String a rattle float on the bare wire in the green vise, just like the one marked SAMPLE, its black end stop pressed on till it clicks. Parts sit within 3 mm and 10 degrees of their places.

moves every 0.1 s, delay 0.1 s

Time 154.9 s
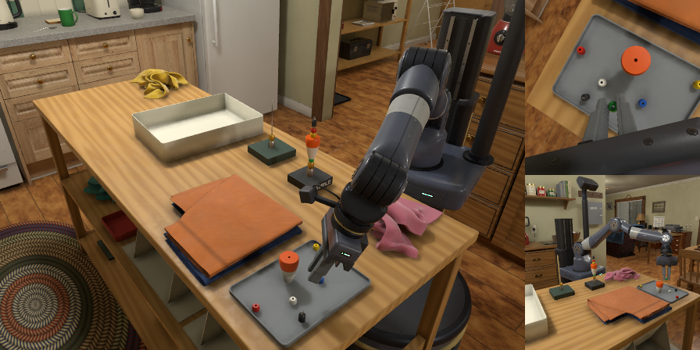C531 R522636390462592504510500600014e583558463

R495482553500505500500
R495484554500505500500
R495485554501505500500
R495484555501506500500
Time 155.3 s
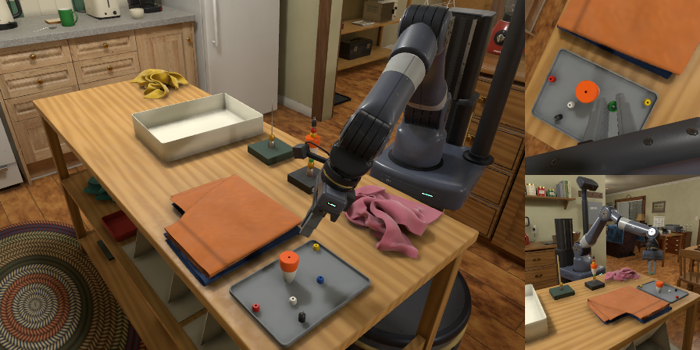C531 R520629413462592506517501599014e585543478

R495484554500506500500
R495484554500506500500
R495485554501507499500
R495485553501507499500
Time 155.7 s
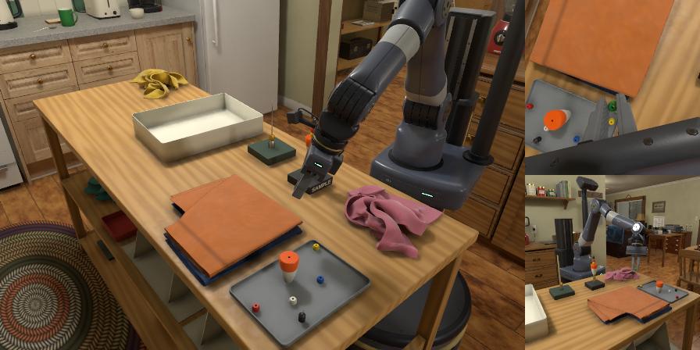C531 R517622437463592509525501597014e588534493

R495485554500506500500
R496484554500506500500
R496484554501506500500
R495485554501506500500
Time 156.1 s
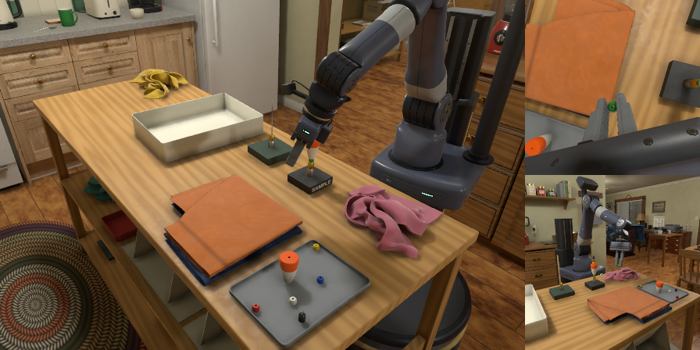C531 R515617457464593512533501594014e592529503

R495485554500507500500
R495485553500507500500
R495485553501506500500
R495485553501505500500
